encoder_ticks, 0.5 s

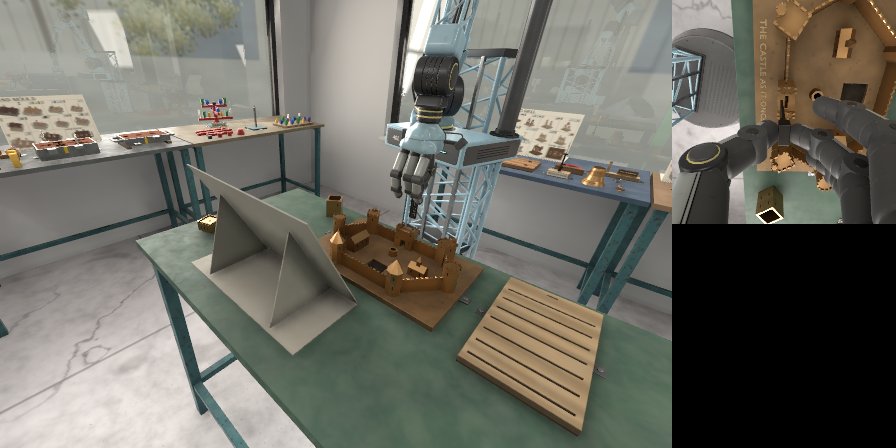R joints -64 15 -26 143 17 22 7, 362 252 189, 3 2 -100, 96 28 3, 7, tips 0 -16 176, 30 36 178, 0 14 176, -30 37 178. Torso joints 609. Base. Camera 948 793 483, -46 -75 -47, -86 51 3
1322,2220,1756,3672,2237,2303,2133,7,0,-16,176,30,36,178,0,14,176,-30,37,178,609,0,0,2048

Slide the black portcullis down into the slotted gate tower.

1364,2261,1796,3679,2279,2258,2090,0,0,-6,172,30,36,178,0,1,171,-30,37,178,609,0,0,2048
